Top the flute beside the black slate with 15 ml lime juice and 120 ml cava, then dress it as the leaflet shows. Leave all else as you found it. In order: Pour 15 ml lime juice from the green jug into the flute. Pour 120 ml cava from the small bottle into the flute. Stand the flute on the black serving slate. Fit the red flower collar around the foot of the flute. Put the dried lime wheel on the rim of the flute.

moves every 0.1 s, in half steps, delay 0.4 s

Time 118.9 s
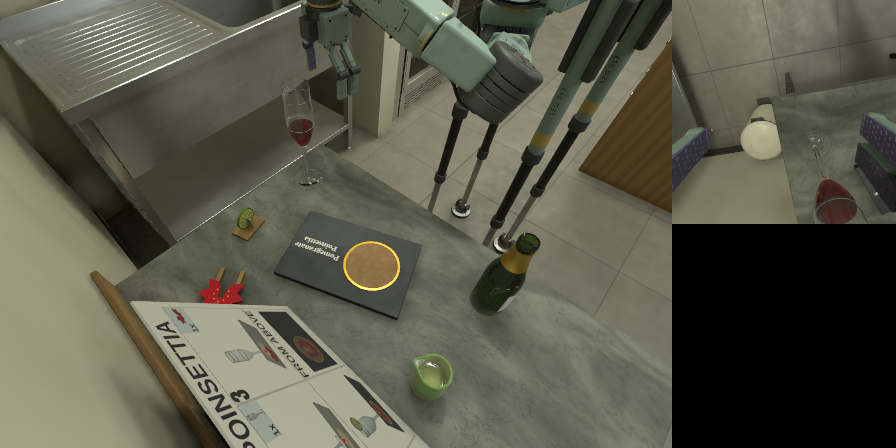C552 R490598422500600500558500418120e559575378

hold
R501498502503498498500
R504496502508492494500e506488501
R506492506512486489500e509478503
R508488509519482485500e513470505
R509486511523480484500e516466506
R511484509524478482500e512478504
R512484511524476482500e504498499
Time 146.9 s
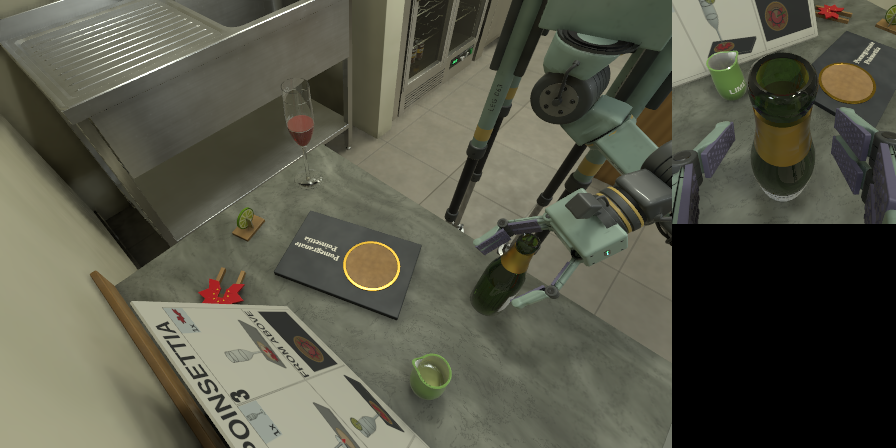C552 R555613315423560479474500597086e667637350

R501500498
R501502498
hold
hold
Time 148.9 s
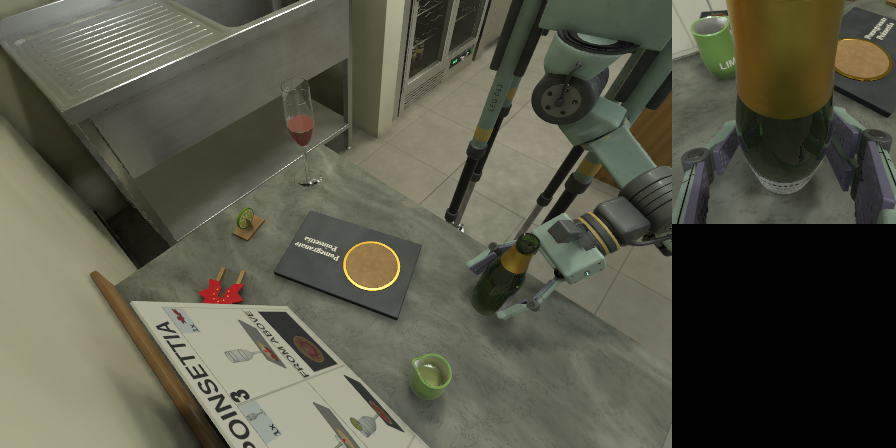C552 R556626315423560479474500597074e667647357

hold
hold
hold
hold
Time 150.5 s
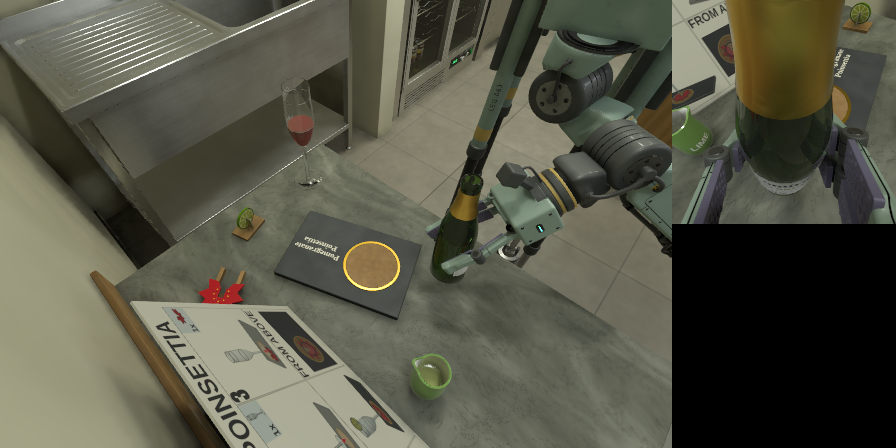C552 R534610326421559485494516598053e656631339

R405474548473522502500
R406476546473522502500
R405476548472524501500
R405476548472524501500e404456487
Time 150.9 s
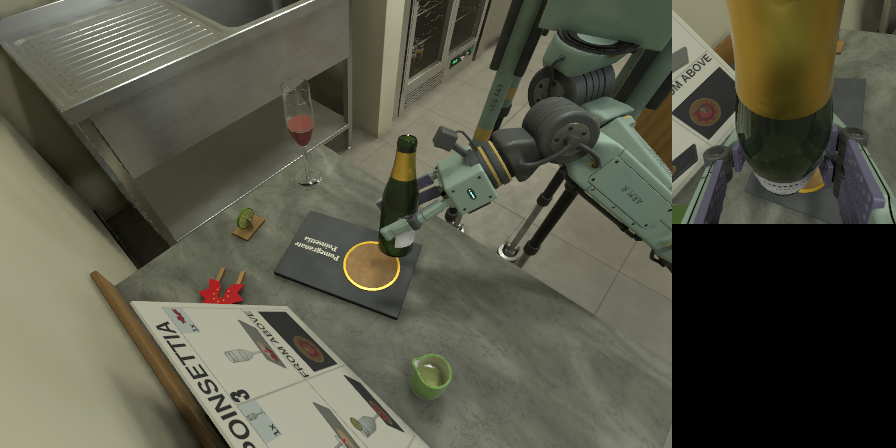C552 R513605337418556489511534594053e640621328

R407476549472522501500e401458494
R405478548472522501500
R407478549470522500500
R413480544472520501500
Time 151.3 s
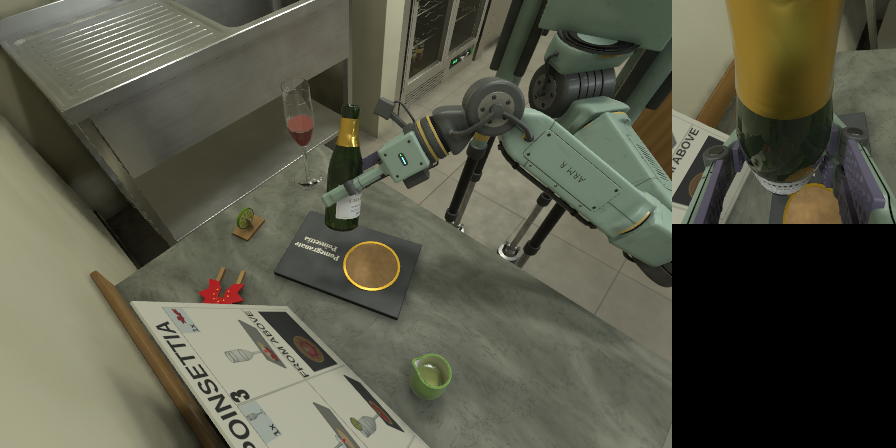C552 R493600347417555492526552582053e620610322

R432484536476514502500
R456492521484508501500
R478496508492504501500
R494496501497502500500
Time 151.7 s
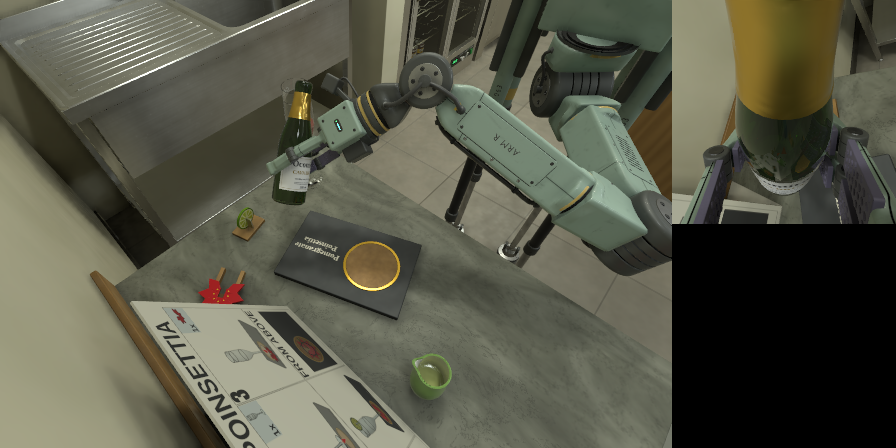C552 R472595358416554495539567563053e599600322

hold
hold
R501496498493500502500
R502492497488500506500
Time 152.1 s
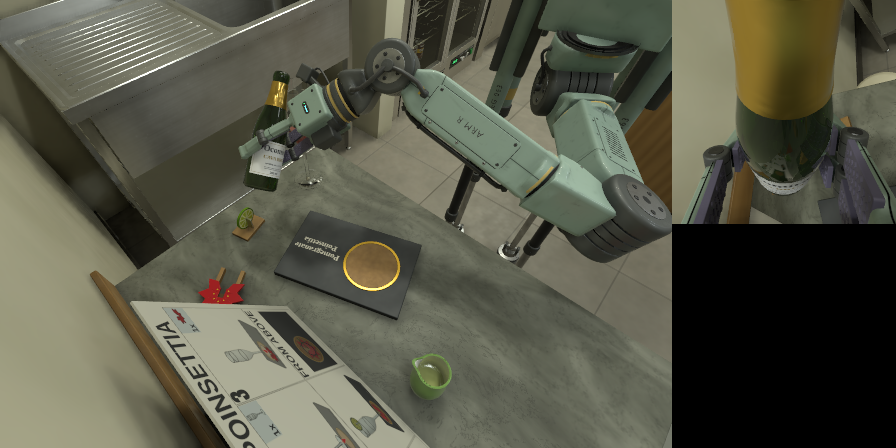C552 R463594363415553494542573554053e588594324

R501486498481498508500
R501480498474498510500
R502476501470500510500
R501476498471500511500
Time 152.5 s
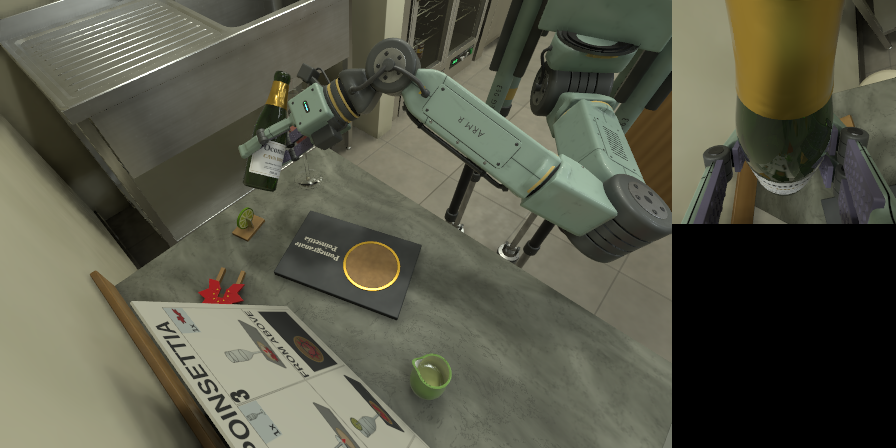C552 R464593363415552493541575551053e589594324

R501478498473500509500
R500476497473500509500
R498472499471500511500
R500468497471500511500
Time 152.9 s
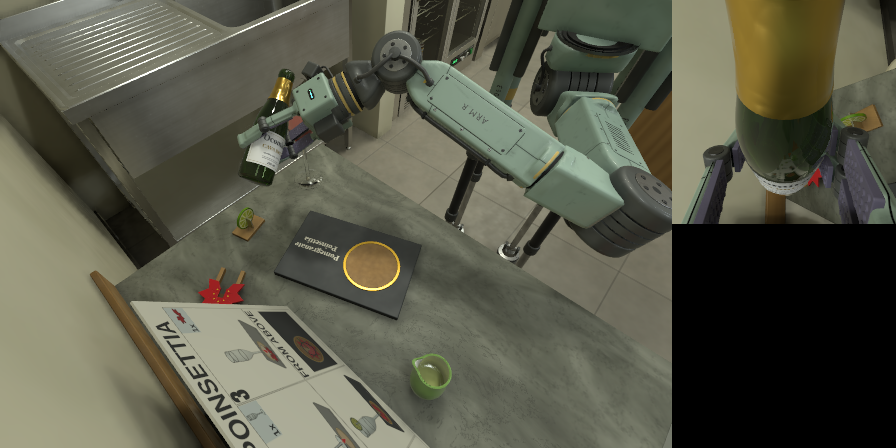C552 R464589362411543484535586536053e590591324

R500470497475500509500
R500474497480500507500
R501482498485500506500
R500488500492500504500
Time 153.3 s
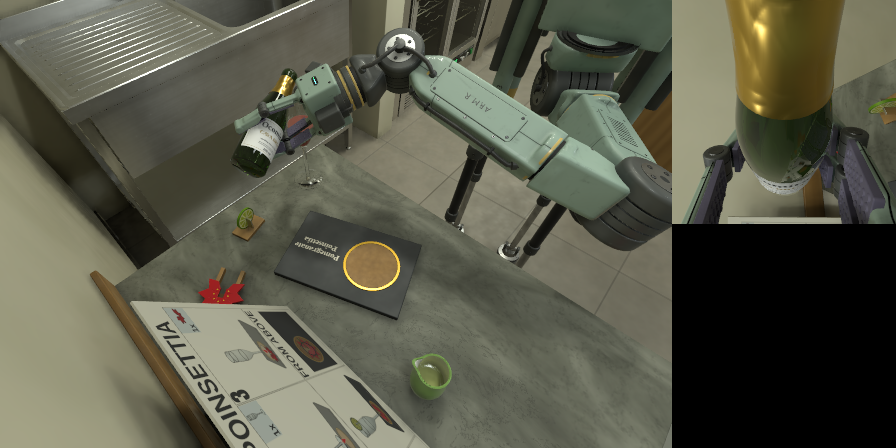C552 R463584362408532475528594517053e590587324

R500492500496500502500
R500492500496500502500
R500494500496500502500
R500496500497500500500
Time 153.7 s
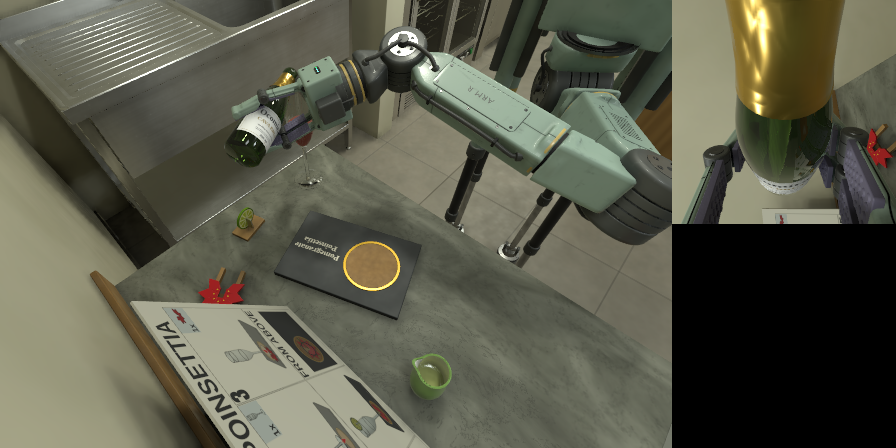C552 R463580361407523472523597503053e591584325

R502494501497500500500
R502494501496500502500
R500494500496500502500
R500494500497500500500
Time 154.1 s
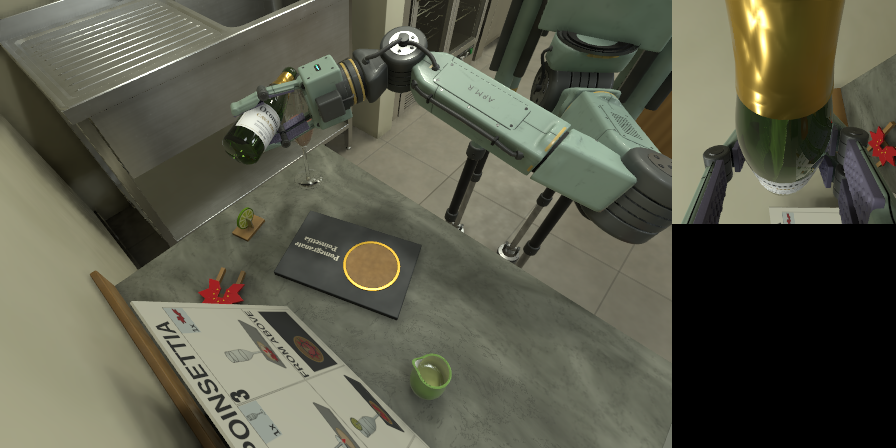C552 R463579361407521471522598501053e591583325

R500494500497500500500
R502494501496500502500
R502494501496500502500
R500494500497500500500
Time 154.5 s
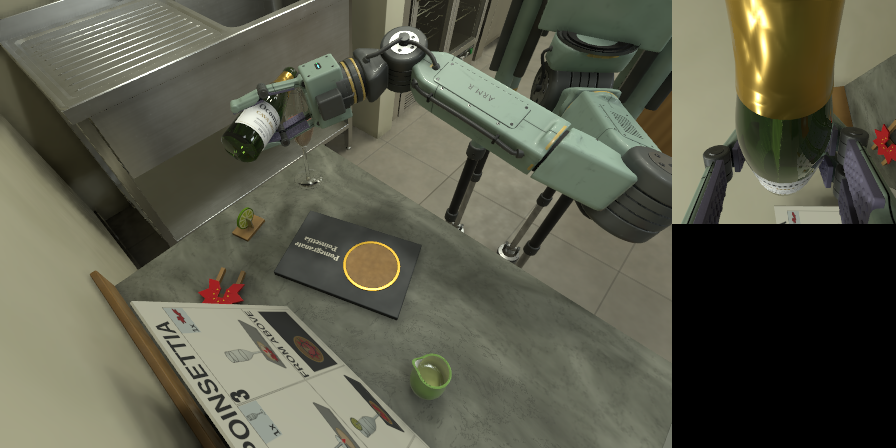C552 R463578361407520470521598498053e591583325

R500494500497500500500
R502494501496500502500
R502494501496500502500
R500494500496500502500
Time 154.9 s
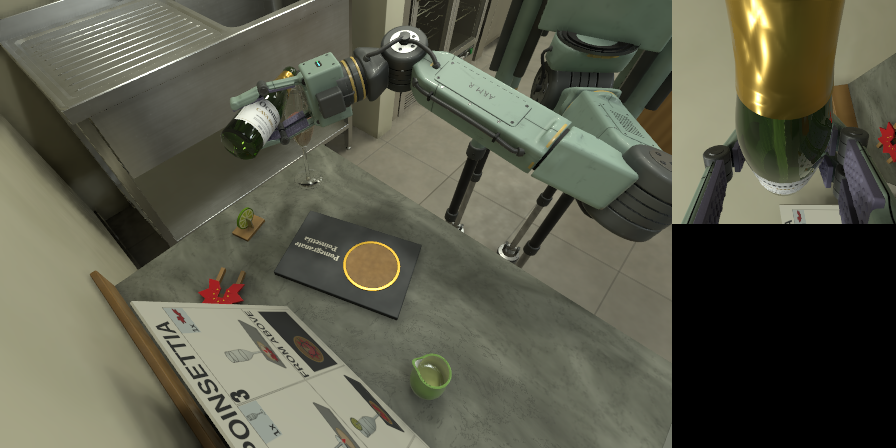C552 R463577361406518470521598495053e591582325

R500494500
R502496501497500500500
R502494501496500502500
R502494501496500502500
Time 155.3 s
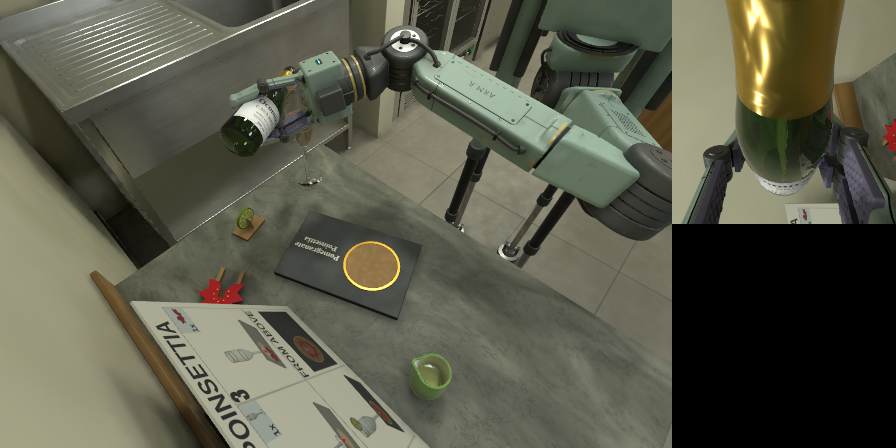C552 R463576361406516469520598493053e591582325

R500494500497500500500
R500494500497500500500
R502494501496500502500
R502496501496500502500
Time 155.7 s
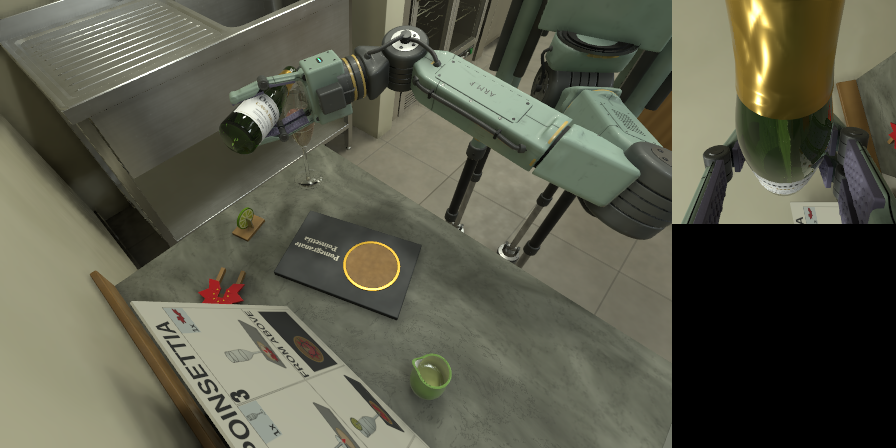C552 R463575361406515469518598490053e591581325

R500496500
R500494500497500500500
hold
hold
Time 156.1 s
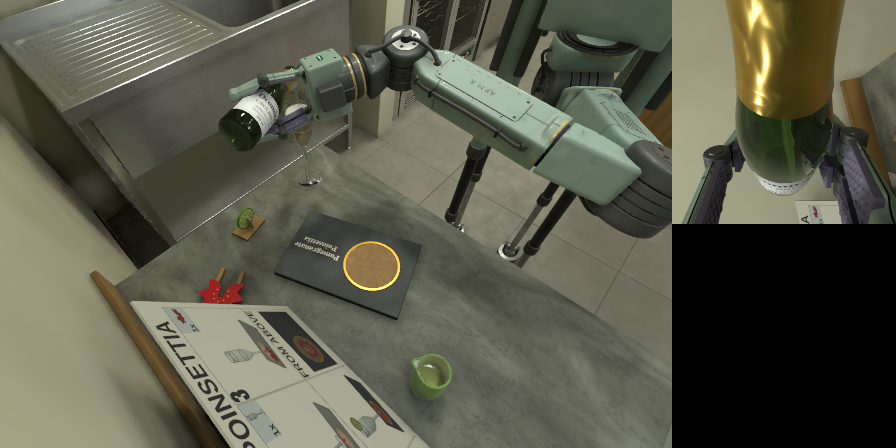C552 R463574362406513469518598487053e591581325

hold
hold
hold
hold
